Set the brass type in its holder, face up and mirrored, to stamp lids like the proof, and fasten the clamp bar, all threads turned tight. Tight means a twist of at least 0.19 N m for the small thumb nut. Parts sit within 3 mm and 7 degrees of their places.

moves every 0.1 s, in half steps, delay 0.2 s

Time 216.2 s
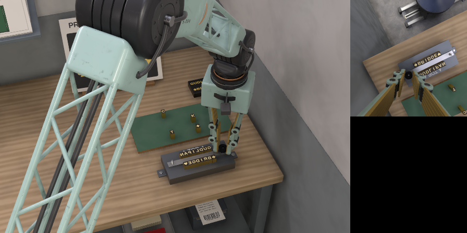C545 R535756479500600500404500528023e488597399

hold
R500500500
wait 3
R500500500500500500510
R500500500500500500508
hold
hold
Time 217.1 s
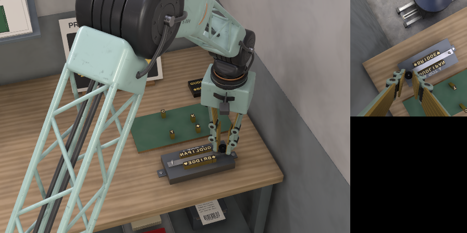C545 R535756479500600500405500532025e488597399

R500500500500494500500
R500500500500474500500
R500498500500450500500
R500498500500432500500
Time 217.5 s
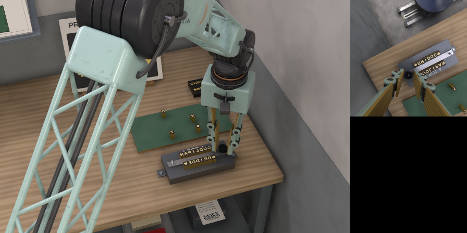C545 R534756479500600500404500528031e488597399

R500500500500422500500
R500500500500418500500
R500500500500418500500
R500500500500418500500
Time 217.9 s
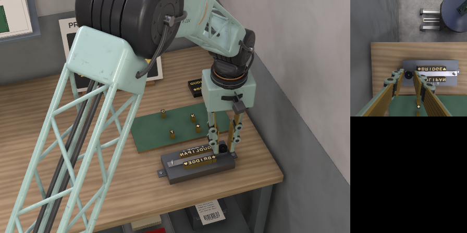C545 R535756479500600500403500476031e488597399

R500500500500418500500
R500500500501416502500
R500500500501416502500
R500500500500418500500
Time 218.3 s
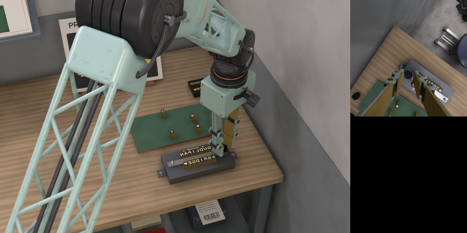C545 R534756479500600500435500424031e488597399

R500500500500418500500
R500500500500418500500
R500500500502418499500
R498500501502418499500
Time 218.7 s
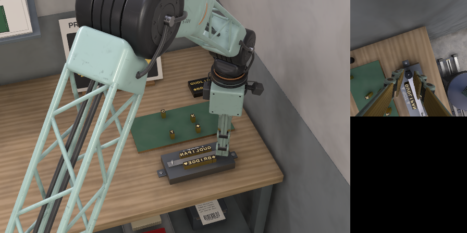C545 R534756479499600500493500400031e488598399

R500498500500418500500
R501500502500418500500
R500500500500418500500
R500500500500418500500
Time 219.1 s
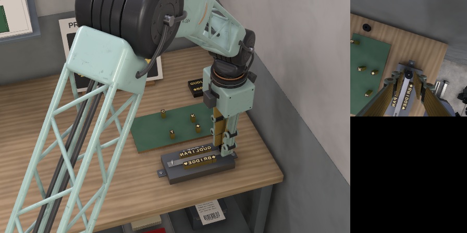C545 R534756479500600500552500415031e488597399

R500502500500418500500
R502500499500418500500
R500500500500418500500
R500500500500422500500
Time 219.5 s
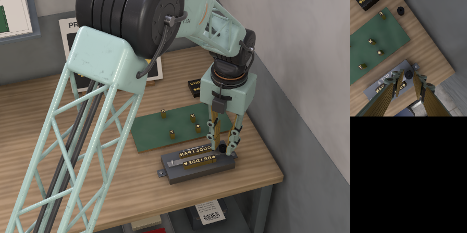C545 R534756479499600500592501461031e488598399

R500500500502432499500
R500500500502452499469
R500498500500478500500
hold
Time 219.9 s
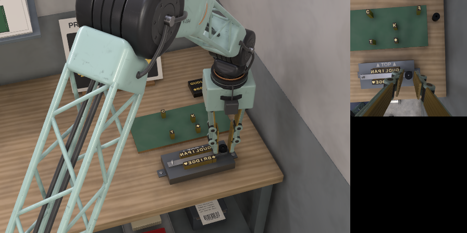C545 R534756479500600500599500515031e488597399

R500500500500500500500
hold
hold
R500500500500512500500
R500500500500536500500
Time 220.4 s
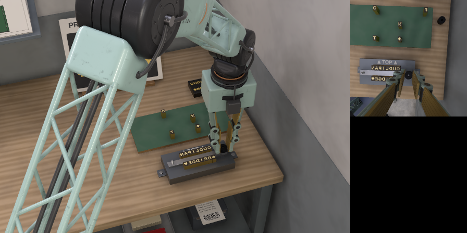C545 R534756479500600500598500521023e488597399

R500500500500558500500
R500500500500572500500
R500500500500578500500
R500500500500580500500
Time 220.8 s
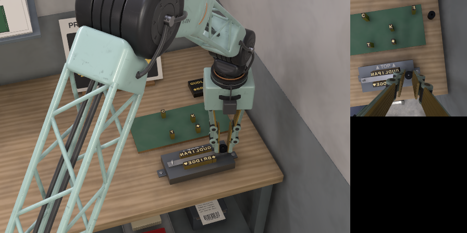C545 R535756479500600500600500496023e488597399

R500500500498580501500
R500500500498580501500
R500500500500580500500
R498500501500582500500
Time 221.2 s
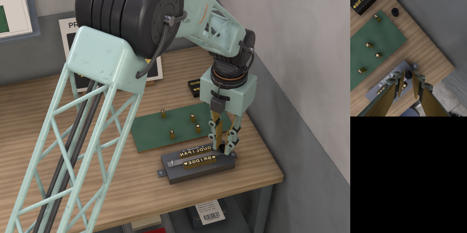C545 R535756479500600500580500440023e488597399

R498500501500582500500
R498500501500580500500
R498500501500580500500
R498500501500582500500
